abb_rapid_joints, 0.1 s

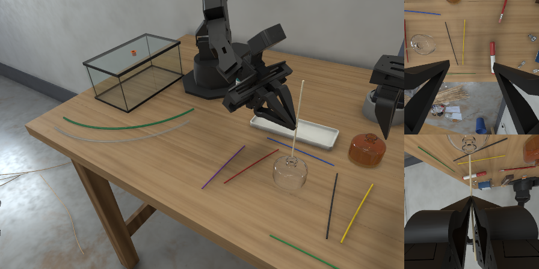R joints 37 -1 132 103 34 -124, 333 -127 143, 24 86 -44, -96 27 1, 2. L joints 55 34 47 1 100 52, 348 48 186, -3 0 -100, 7 100 0, 66. Camera 751 -1 463, -61 -48 -63, -57 82 -7
T_ROB_R: MoveAbsJ [36.7,-1.3,132.1,103.3,34.3,-124.3], vmax, fine, tool0;
T_ROB_R: g_MoveTo 1.5;
T_ROB_L: MoveAbsJ [55.1,34.3,46.7,1.5,100.0,51.5], vmax, fine, tool0;
T_ROB_L: g_MoveTo 66.0;

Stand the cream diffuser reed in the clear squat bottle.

T_ROB_R: MoveAbsJ [36.8,0.1,132.4,105.7,35.1,-127.6], vmax, fine, tool0;
T_ROB_R: g_MoveTo 0.0;
